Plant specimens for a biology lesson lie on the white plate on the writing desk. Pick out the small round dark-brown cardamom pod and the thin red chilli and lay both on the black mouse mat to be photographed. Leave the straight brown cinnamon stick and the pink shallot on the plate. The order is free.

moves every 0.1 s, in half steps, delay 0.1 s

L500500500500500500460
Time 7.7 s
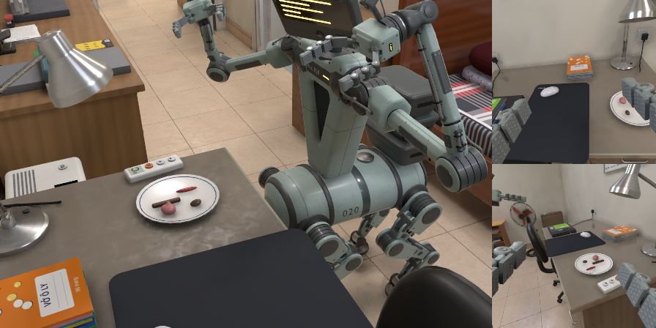C532 R463610614506507400406533496116e469681713 L531595485415529456452493588116e609655488

L492510503501500498460
L478524506502502494460
L463540511504504491500
L453552516503504486460
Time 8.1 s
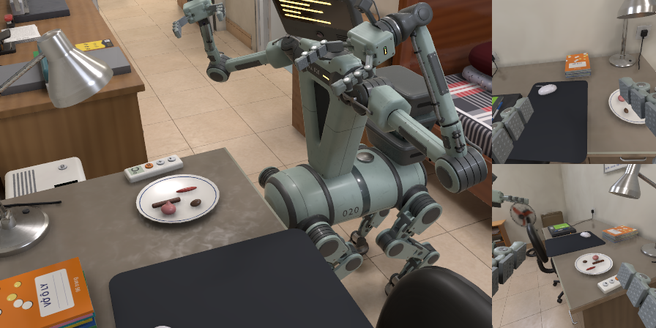C532 R463610614506507400406533496116e469681713 L528599486415532457453494588107e609655488

L443564520504504484460
L433572523505506483460
L430576524507508481462
L430578524507508481500
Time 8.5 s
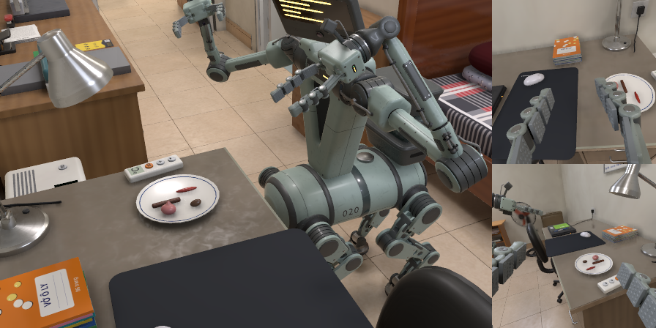C532 R463610614506507400406533496116e469681713 L514613490419544461456497590052e609655488

L430578524505506481500
L430578524505506483500
L432576525507506483500
L432576525507508481500
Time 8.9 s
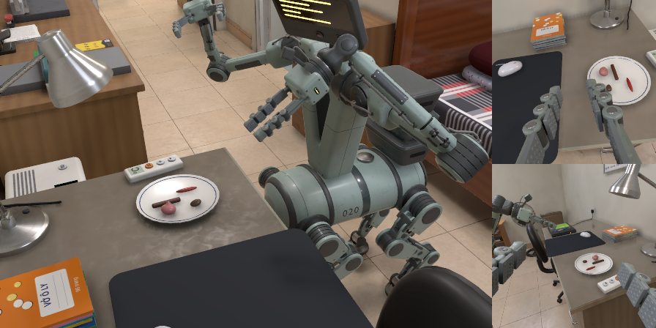C532 R463610614506507400406533496116e469681713 L499631496424556467459498591035e608648488

L430576524505508481500
L430578524505506483500
L430574524507506483500e451434498
L433572523507506483500e442436501
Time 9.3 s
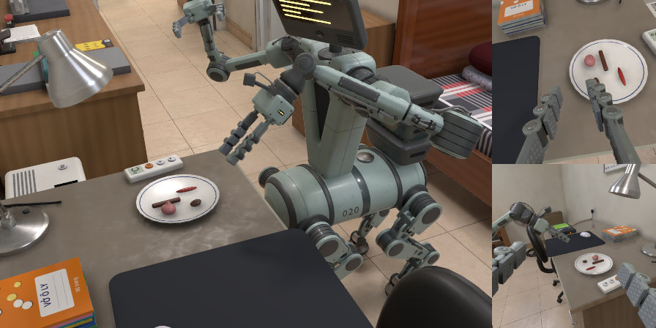C532 R463610614506507400406533496116e469681713 L484648501432568473463500593035e602633487

L441564520506506485500e443444503
L450552517504506489500
L461540512504504491500
L470530510503502493500
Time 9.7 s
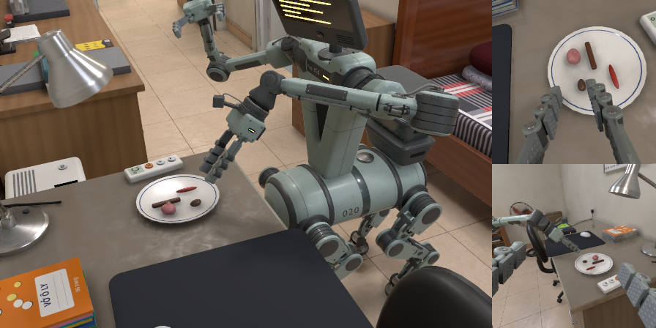C532 R463610614506507400406533496116e469681713 L472661505439576479467500594035e590621488

L482518508501502496500
hold
L498500499
hold
L500500500500500500496
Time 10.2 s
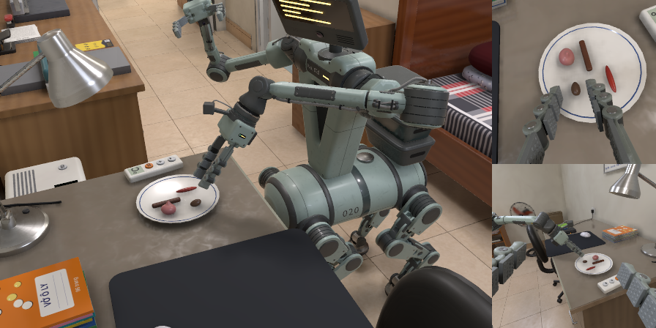C532 R463610614506507400406533496116e469681713 L468664506441578480468500595035e584617489

L494510498
L487528495
L482544491
L481550493
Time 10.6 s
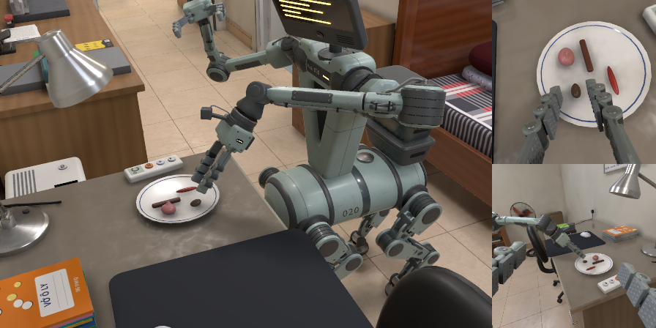C532 R463610614506507400406533496116e469681713 L467669505441578480468500595033e583617488

L485546494
L491534496
L496520499
hold
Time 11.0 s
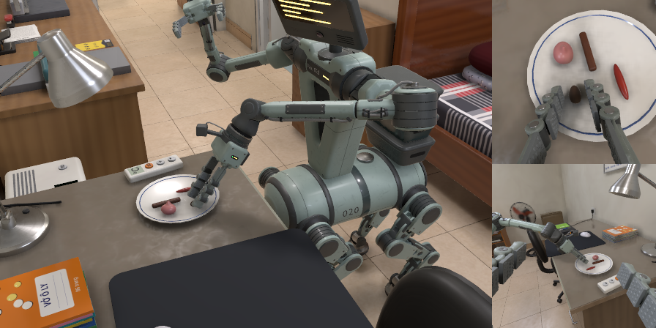C532 R463610614506507400406533496116e469681713 L464677504441578480468500595031e579618488

hold
L500502500500502500483
hold
hold
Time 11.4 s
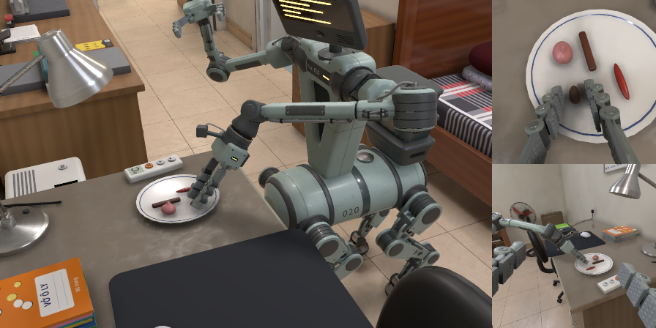C532 R463610614506507400406533496116e469681713 L464678504441578480469501595031e579618488

hold
hold
hold
hold
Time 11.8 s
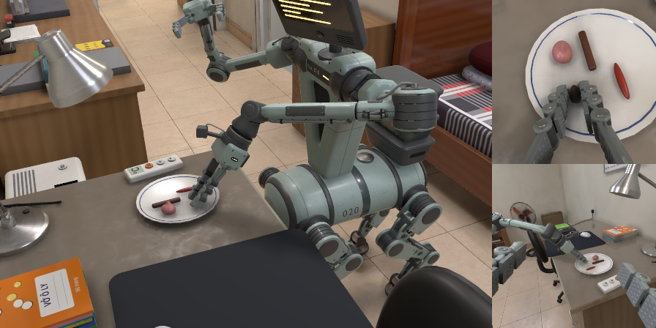C532 R463610614506507400406533496116e469681713 L464678504441578480469500595017e579618488

L500490500
L500476500
L500462500e504496501
L500452500e504494501
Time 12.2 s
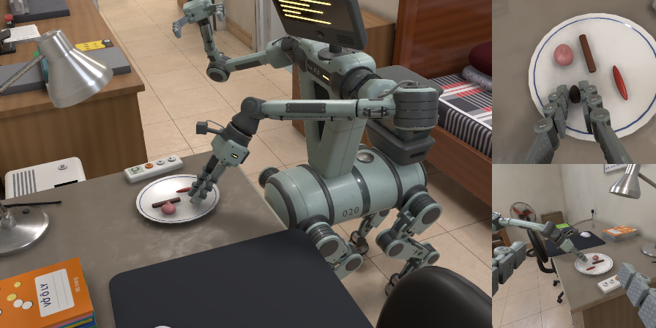C532 R463610614506507400406533496116e469681713 L464674504441578480469500595017e580618488

L500452500
L500456500
L498472499
L498488499
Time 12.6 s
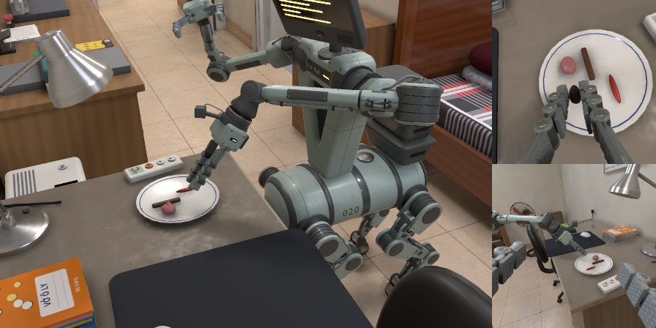C532 R463610614506507400406533496116e469681713 L464665504441578480469500595016e581616489

hold
hold
L505500481500498500500
L510500459500494500500
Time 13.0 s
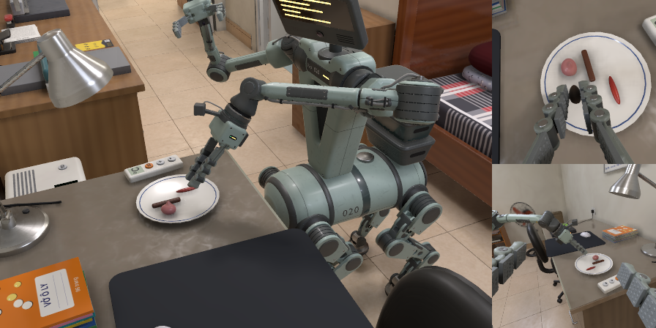C532 R463610614506507400406533496116e469681713 L464664504441578480469500595016e580615489

L515500439501494503500
L516500427499492502500
L520500411499490502500
L521500403499490502500e529538492
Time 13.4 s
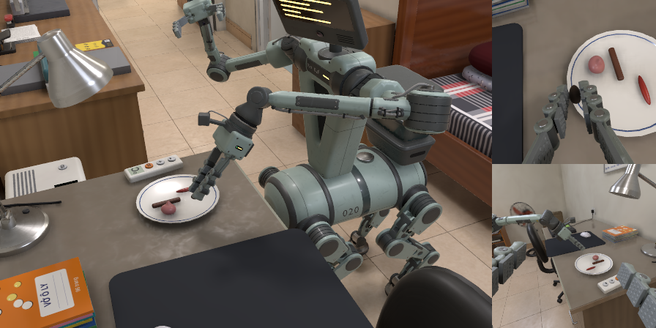C532 R463610614506507400406533496116e469681713 L467664489441578477463500593016e586619488

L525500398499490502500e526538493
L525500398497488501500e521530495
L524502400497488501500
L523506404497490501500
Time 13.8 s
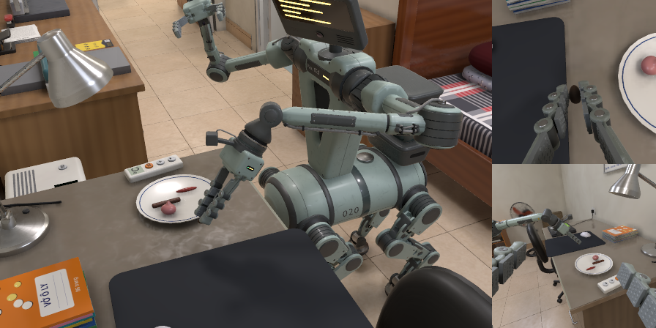C532 R463610614506507400406533496116e469681713 L472664467442577472456500590016e592627486

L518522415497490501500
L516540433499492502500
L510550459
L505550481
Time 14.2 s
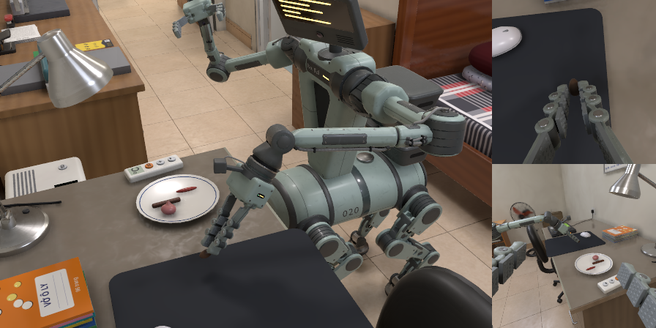C532 R463610614506507400406533496116e469681713 L476670450443576469451499587014e594631486

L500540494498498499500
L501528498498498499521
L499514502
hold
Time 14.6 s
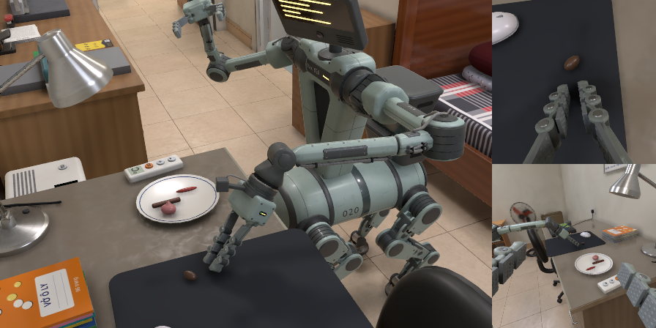C532 R463610614506507400406533496116e469681713 L477678449444576467450500587014e595633485

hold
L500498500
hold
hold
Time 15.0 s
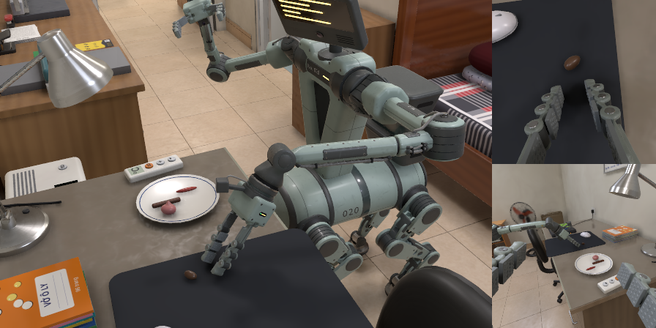C532 R463610614506507400406533496116e469681713 L477678449444576467450500587032e595634485

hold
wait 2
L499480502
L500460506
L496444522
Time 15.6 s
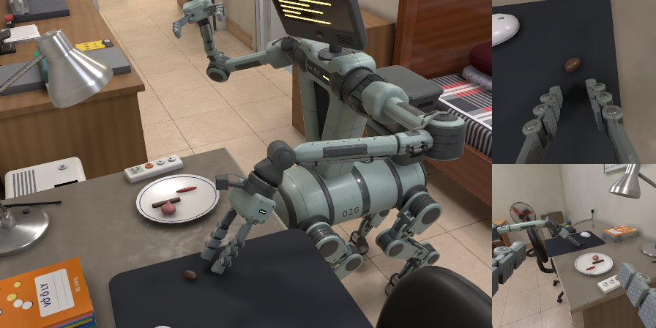C532 R463610614506507400406533496116e469681713 L477675449444576467450500587035e595633485

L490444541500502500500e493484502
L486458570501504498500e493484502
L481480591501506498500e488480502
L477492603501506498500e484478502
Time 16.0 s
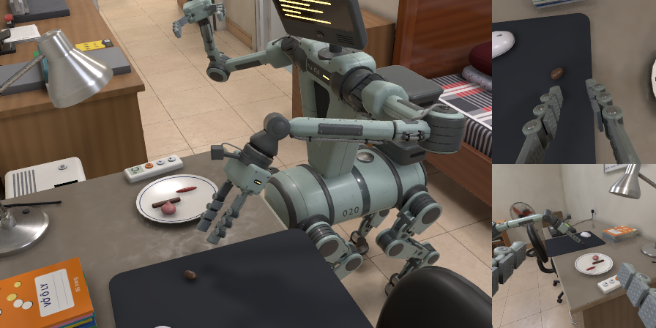C532 R463610614506507400406533496116e469681713 L474665461443576469452500588035e594630486

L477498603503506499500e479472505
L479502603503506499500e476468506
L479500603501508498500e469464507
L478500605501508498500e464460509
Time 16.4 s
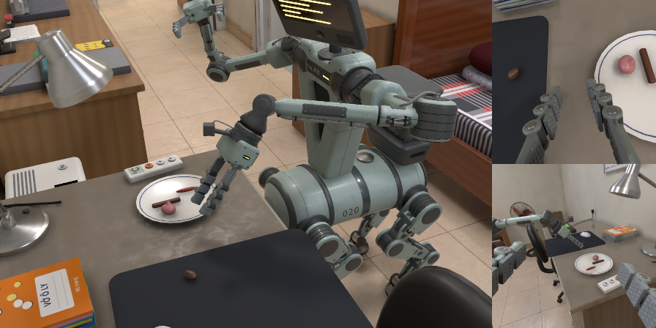C532 R463610614506507400406533496116e469681713 L469665484443577471456500590035e589624487

L479502603503506499500e459458512
L478500599503506499500e458458514
L480500595503506499500e455460517
L483502581503506499500
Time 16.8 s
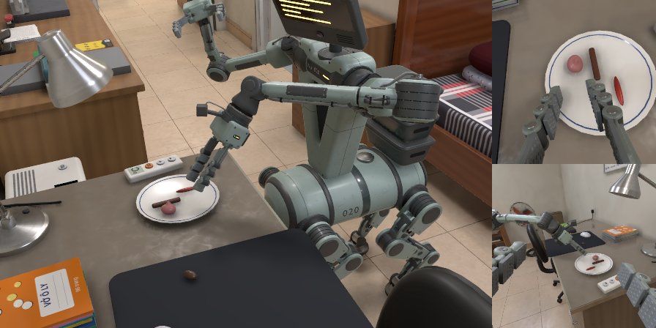C532 R463610614506507400406533496116e469681713 L465664506442578474460500592035e580614489

L486500568
L490500552500504500500
L492500538500504500500
L495500517
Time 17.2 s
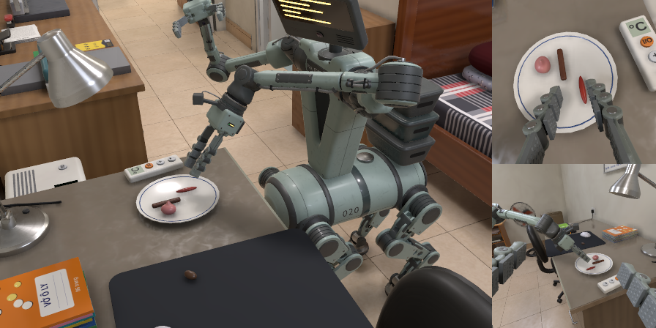C532 R463610614506507400406533496116e469681713 L462665520442578476462501593035e572607493

hold
L500500500
hold
L498502499500500500492
L493518497
L485536494
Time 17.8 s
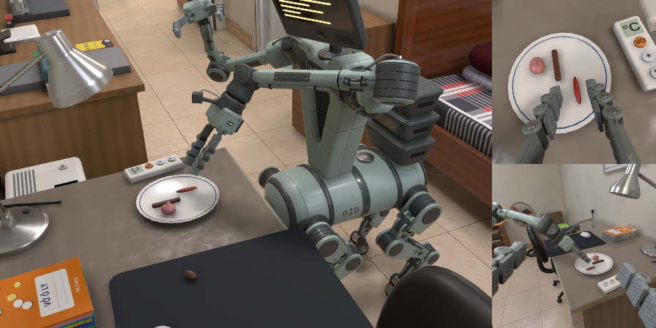C532 R463610614506507400406533496116e469681713 L461665521442578477463500593035e570606494

L481548493500498500500
L483552493
L488542497e481516495
L494530498
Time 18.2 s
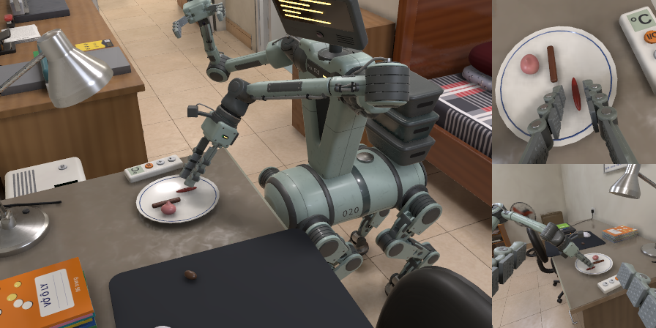C532 R463610614506507400406533496116e469681713 L458674520442578476462500593027e565607494

L496516499
L498504499
hold
L500502500501500498482
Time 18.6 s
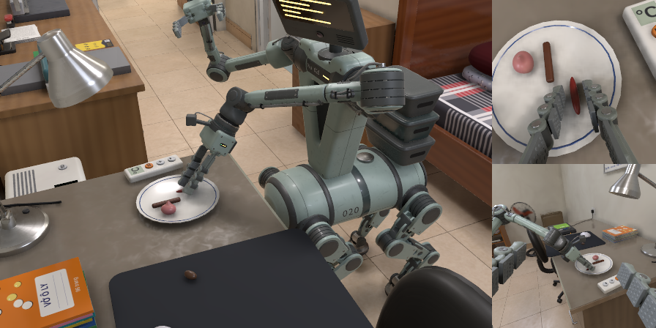C532 R463610614506507400406533496116e469681713 L457678519442578476462500593027e564609493

hold
L500500500500500500500
hold
L500500500
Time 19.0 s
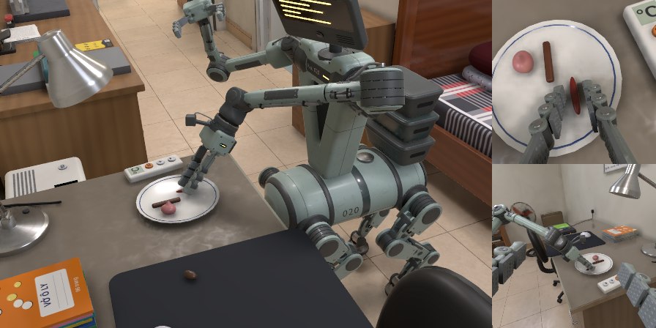C532 R463610614506507400406533496116e469681713 L457678519443578476462500593026e563609493

hold
L500500500500500500497
hold
L500498500
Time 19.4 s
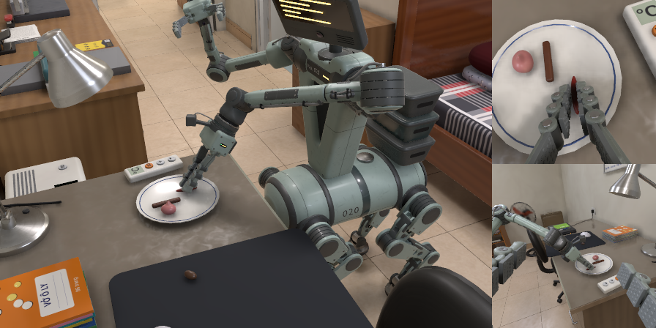C532 R463610614506507400406533496116e469681713 L457678519442578476462500593009e564609493

L500486500
L500470500
L500456500
L500450500
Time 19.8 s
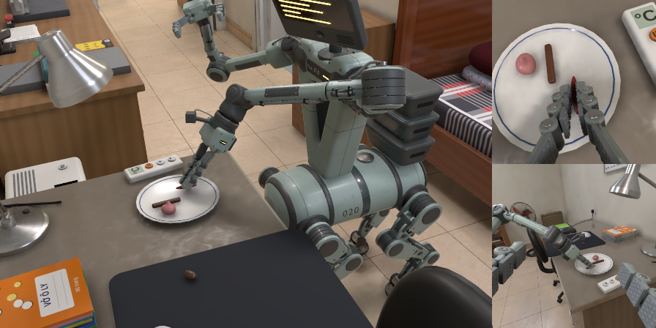C532 R463610614506507400406533496116e469681713 L457675519442578476462500592008e564608493

L500454500
L500462500
L500480500
hold
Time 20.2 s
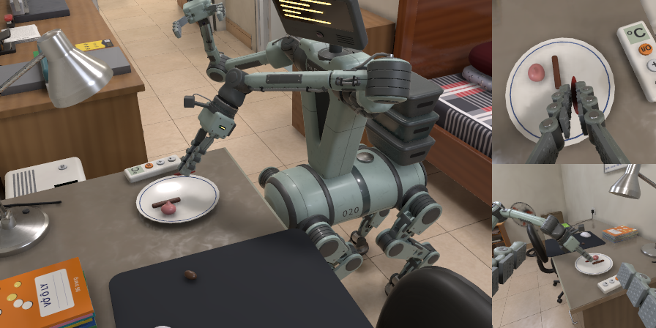C532 R463610614506507400406533496116e469681713 L457666519442578477462500593008e567605495

L498500499
hold
L501500498
L508500484500498500500
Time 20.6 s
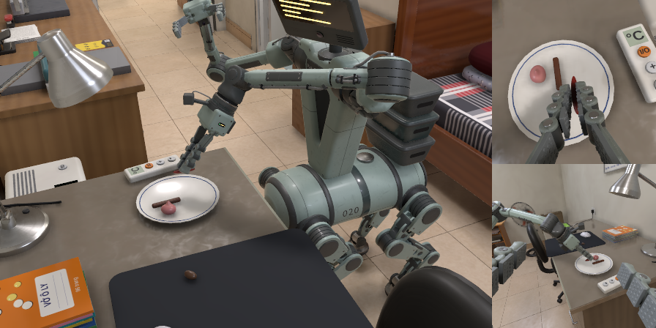C532 R463610614506507400406533496116e469681713 L457665519442578476462500593008e567605495

L520500467
L529500449500496500500e543532478
L536500437500494500500
L541500424499492502500
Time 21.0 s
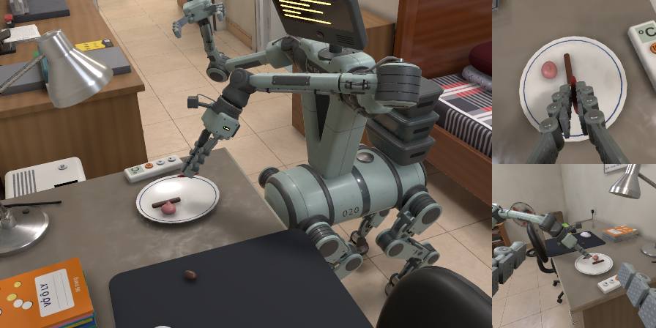C532 R463610614506507400406533496116e469681713 L460665515443578476461500592008e572608492

L546500415499492502500
L550502412500492500500
L550500412498492499500
L548500411498492499500e552560488
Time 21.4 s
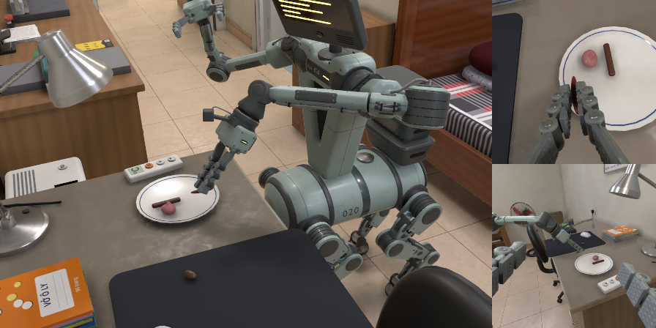C532 R463610614506507400406533496116e469681713 L470665495443578473456499590008e587619488

L548500411498490499500e547562490
L548500411498490499500
L548500411498492499500
L547502413500492500500
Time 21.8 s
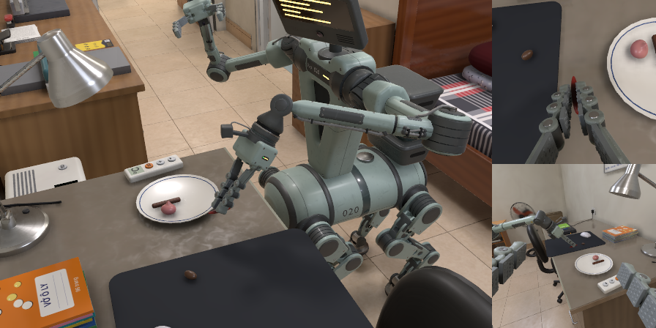C532 R463610614506507400406533496116e469681713 L481664476445577468450500587008e598632486

L546508415500490500500
L539524429498492499500
L530542445498494499500
L520548467
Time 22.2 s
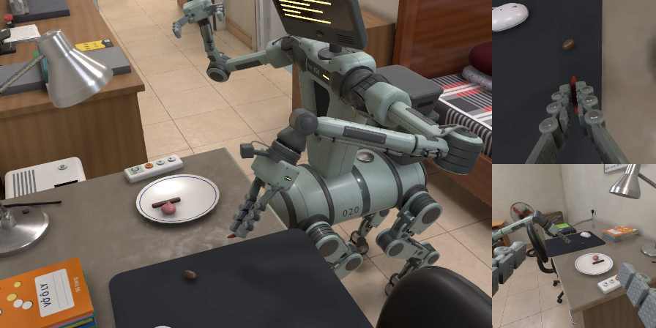C532 R463610614506507400406533496116e469681713 L491667458447577466446500584008e605644487

L508548484
L502538494
L501526498500498500527
L500512500
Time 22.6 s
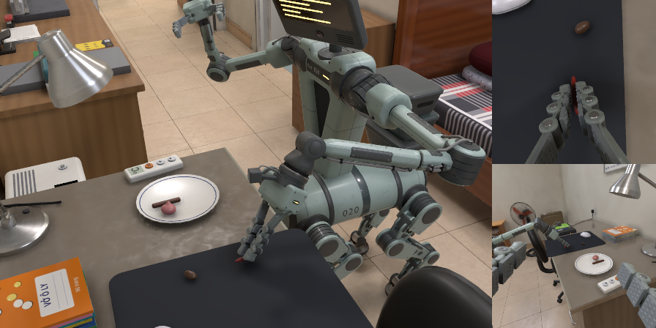C532 R463610614506507400406533496116e469681713 L494677453447577465444500583008e608651488

hold
hold
hold
hold
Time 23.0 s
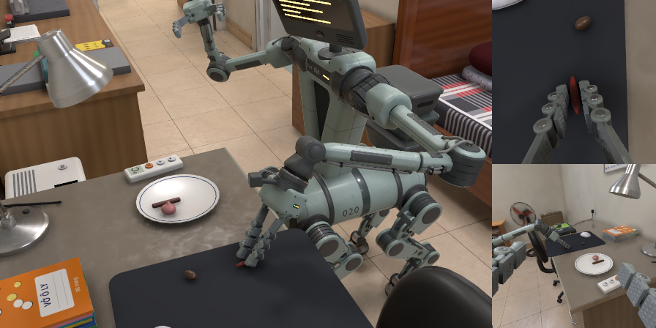C532 R463610614506507400406533496116e469681713 L494679453447577464444500583024e608651488

hold
hold
L505482504
L510460508500500500535
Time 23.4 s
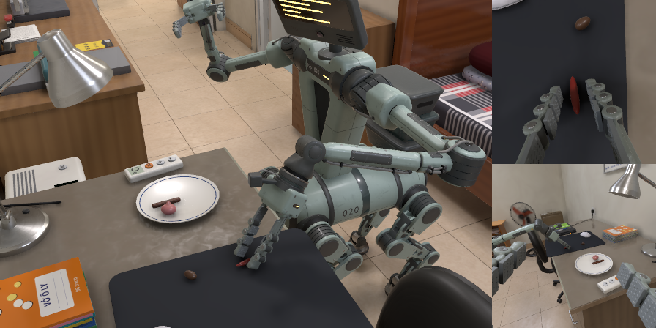C532 R463610614506507400406533496116e469681713 L494678453448577464444500583035e608651488

L518442514
L526432517
L534426522
L539424526
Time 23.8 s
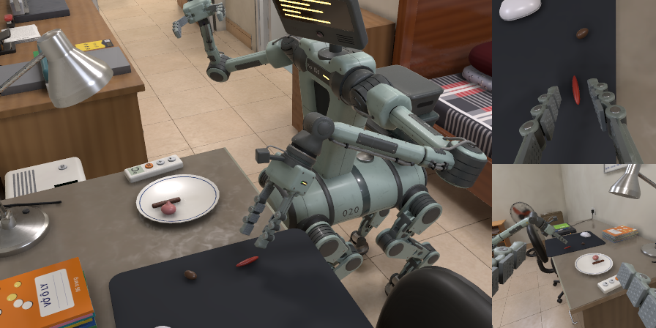C532 R463610614506507400406533496116e469681713 L499665456447577464444500583046e608652488

L537434525
L532446521
L526460517
L520472514
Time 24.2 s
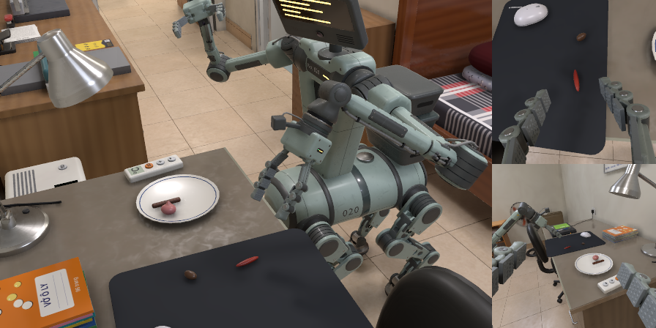C532 R463610614507507400406533496116e469681713 L506651462447577464444500583070e608653488

L510486506
L504496501
hold
hold
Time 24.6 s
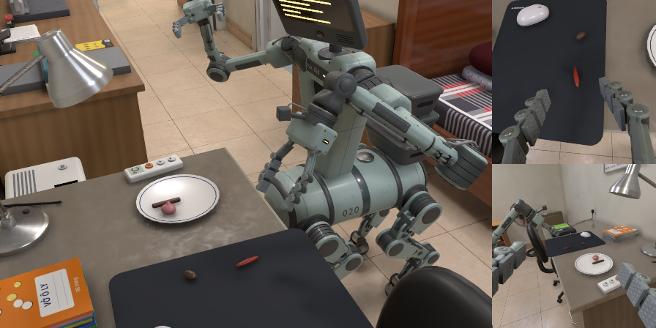C532 R463610614506507400406533496116e469681713 L508649463448577464444500583070e608653488

hold
hold
hold
hold
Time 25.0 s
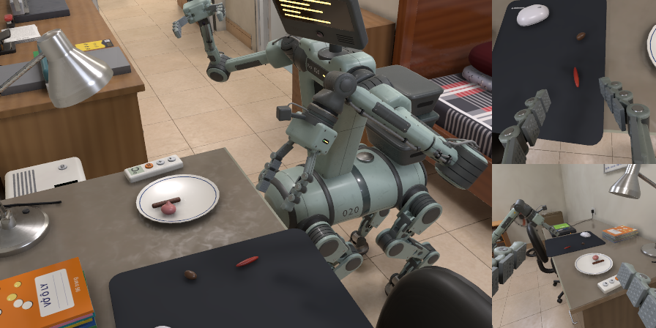C532 R463610614506507400406533496116e469681713 L508648463448577464444500583070e608652488

hold
hold
hold
hold
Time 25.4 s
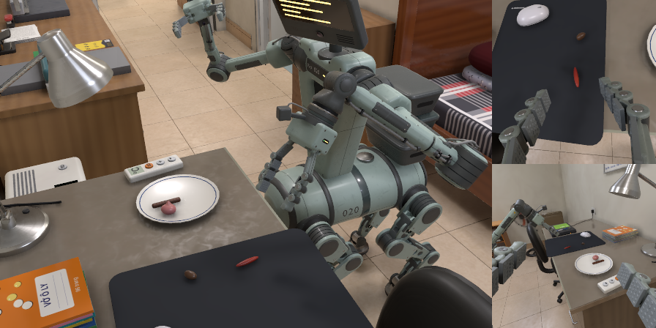C532 R463610614506507400406533496116e469681713 L508649463448577464444500583070e608652488

done
